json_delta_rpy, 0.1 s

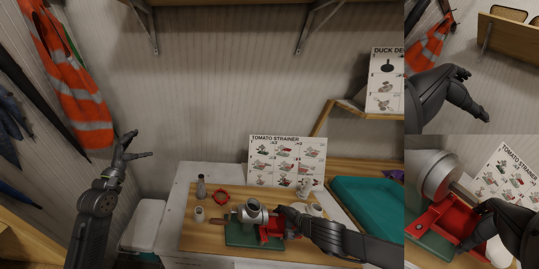R 415 -281 106, 1 10 -100, 100 -1 1, 79, tips 12 -8 104, 17 85 106, 3 82 105, -11 82 102, -23 85 87. L 509 242 400, 77 -63 0, -53 -64 -55, 81, tips 13 10 103, 18 -89 104, 3 -90 105, -11 -90 102, -24 -88 86. Base. Camera 142 5 684, 84 6 -54, 7 -100 0

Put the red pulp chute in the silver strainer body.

{"right": {"position": {"x": 0.0, "y": 0.0, "z": -2.8}, "grip": 0.79}}
